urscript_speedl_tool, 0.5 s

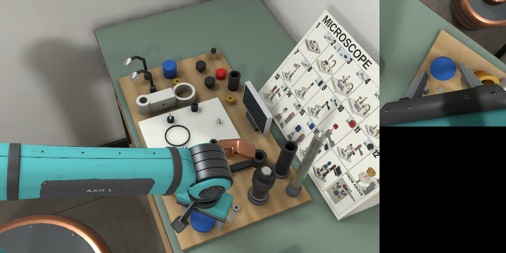R 25 829 326, 0 100 0, -92 0 40, 72. Camera 864, -1 82 57, 100 1 0

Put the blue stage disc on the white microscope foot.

speedl(in_tool([-0.001, 0.002, 0.007, 0.00, 0.00, 0.00]), a=5)
rq_move(180)
